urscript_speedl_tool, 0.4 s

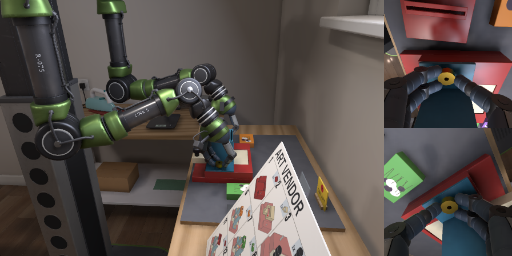R 65 425 737, 14 98 17, -79 0 61, 17, tips 0 -17 144, 12 18 146, -12 16 146. L 89 425 906, -5 97 -22, 97 0 -22, 16, tips 0 17 144, 12 -17 146, -12 -15 146. Base. Camera 506, -2 39 92, 100 5 0

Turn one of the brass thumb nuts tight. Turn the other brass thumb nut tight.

speedl(in_tool([0.000, -0.002, -0.001, -0.31, -0.01, -1.33]), a=5) # right
rq_move(209) # right
set_thumb([0.000, -0.012, 0.002]) # right
set_index([0.000, 0.009, 0.001]) # right
set_middle([0.000, 0.011, 0.001]) # right
speedl(in_tool([0.003, -0.005, 0.000, -0.30, 0.00, -1.34]), a=5) # left
rq_move(211) # left
set_thumb([0.000, 0.011, 0.005]) # left
set_index([0.000, -0.009, 0.003]) # left
set_middle([0.000, -0.010, 0.002]) # left
set_base([0.000, 0.000, 0.000])
